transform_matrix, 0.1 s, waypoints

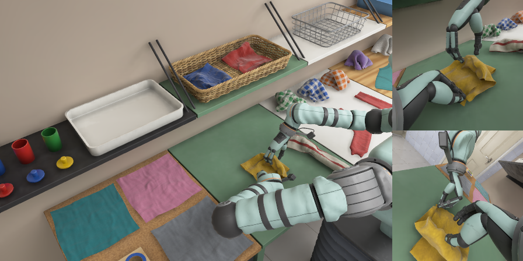R 464 31 72, 0 1 -100, 8 100 1, 32, tips 13 17 104, 18 62 105, 3 61 105. L 417 98 16, -4 -47 -88, -99 11 -2, 0, tips 11 -40 104, 17 -38 104, 4 -39 105. Base. Camera -146 796 1028, 64 -42 -65, -58 -81 -4
right matrix: -0.997 0.083 0.003 0.464 0.083 0.996 0.014 0.031 -0.002 0.014 -1.000 0.072; gripper: 0.032; thumb: 0.013 0.017 0.104; index: 0.018 0.062 0.105; middle: 0.003 0.061 0.105
left matrix: -0.107 -0.994 -0.037 0.417 -0.876 0.112 -0.469 0.098 0.470 -0.018 -0.883 0.016; gripper: 0.000; thumb: 0.011 -0.040 0.104; index: 0.017 -0.038 0.104; middle: 0.004 -0.039 0.105
base: 0.000 0.000 0.000

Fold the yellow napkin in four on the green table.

right matrix: -0.997 0.075 0.000 0.447 0.075 0.997 -0.025 0.030 -0.002 -0.025 -1.000 0.062; thumb: 0.013 0.017 0.105
left matrix: -0.106 -0.994 -0.039 0.417 -0.864 0.112 -0.491 0.098 0.492 -0.018 -0.870 0.015; thumb: 0.015 -0.055 0.097; index: 0.016 -0.028 0.100; middle: 0.004 -0.036 0.103
base: 0.001 0.000 0.000
